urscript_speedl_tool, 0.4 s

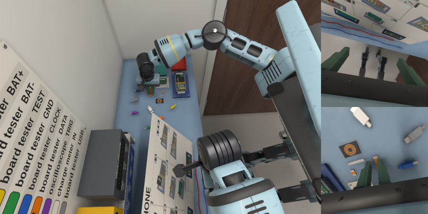R -119 766 601, -1 100 0, -100 -1 7, 15. L 87 580 132, 0 100 0, -5 0 100, 110. Base. Camera 796, -7 83 55, 100 9 0

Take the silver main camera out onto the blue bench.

speedl(in_tool([-0.028, -0.149, -0.076, 0.00, 0.01, 1.60]), a=5) # right
rq_move(220) # right
speedl(in_tool([0.000, 0.000, 0.000, 0.00, 0.00, 0.00]), a=5) # left
rq_move(0) # left
set_base([0.000, 0.000, 0.000])
